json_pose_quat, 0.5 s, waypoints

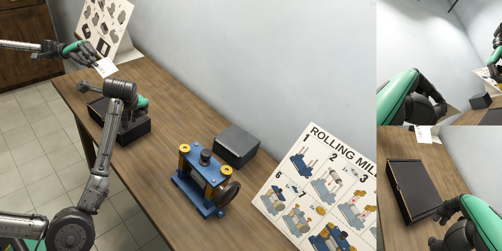R 572 -198 966, -7 1 -100, 80 59 -4, 28, tips 15 25 124, 24 68 125, 6 69 125, -10 40 66, -21 39 60. L 646 110 995, 28 -84 -45, -35 35 -87, 0, tips 15 -39 123, 17 -50 125, 6 -45 63, -10 -43 56, -22 -42 51. Base. Camera 236 -738 1559, 54 48 -69, 71 -70 7
{"right": {"position": [0.572, -0.198, 0.966], "rotation": [0.032, -0.450, -0.892, 0.009], "gripper": 0.028, "thumb": [0.015, 0.025, 0.124], "index": [0.024, 0.068, 0.125], "middle": [0.006, 0.069, 0.125], "ring": [-0.010, 0.040, 0.066], "little": [-0.021, 0.039, 0.060]}, "left": {"position": [0.646, 0.110, 0.995], "rotation": [0.028, -0.229, 0.822, -0.521], "gripper": 0.000, "thumb": [0.015, -0.039, 0.123], "index": [0.017, -0.050, 0.125], "middle": [0.006, -0.045, 0.063], "ring": [-0.010, -0.043, 0.056], "little": [-0.022, -0.042, 0.051]}, "base": [0.000, 0.000, 0.000]}

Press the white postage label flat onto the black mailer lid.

{"right": {"position": [0.671, -0.152, 0.957], "rotation": [0.021, -0.295, -0.954, 0.051], "gripper": 0.029}, "left": {"position": [0.602, -0.032, 0.993], "rotation": [-0.160, -0.174, 0.784, -0.575], "thumb": [0.018, -0.047, 0.121], "index": [0.018, -0.042, 0.122], "middle": [0.006, -0.045, 0.062], "ring": [-0.010, -0.044, 0.055], "little": [-0.022, -0.042, 0.050]}}
